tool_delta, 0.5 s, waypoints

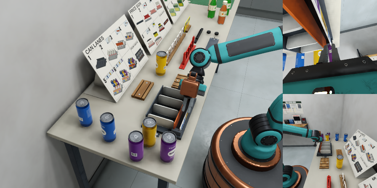R 189 766 751, -26 76 -60, 92 0 -40, 12. Camera 861, 0 67 74, 100 1 0

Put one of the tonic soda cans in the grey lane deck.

R486500484499500500500
